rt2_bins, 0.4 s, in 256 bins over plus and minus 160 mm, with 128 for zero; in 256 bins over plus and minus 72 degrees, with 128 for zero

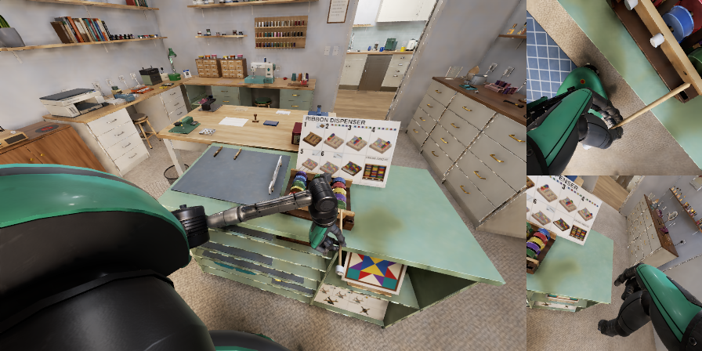R 517 -222 384, -1 0 -100, 100 2 -1, 46, tips 15 5 124, 15 89 126, 7 44 74, -10 40 66, -22 39 60. L 449 37 95, 24 -73 -63, 19 -61 77, 5, tips 15 -35 124, 23 -55 126, 6 -55 126, -10 -41 61, -21 -40 55. Base. Head 36 38. Camera 106 51 595, 61 46 -64, 59 -81 -2

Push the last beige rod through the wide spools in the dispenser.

0 128 128 128 128 128 128 130 128 128 128 128 128 128 128 128 128 128 128 128 128 128 128 128 128 116 128 128 128 255 128 128 128 128 128 128 128 128 128 128 128 128 128 128 128 128 128 128 128 128
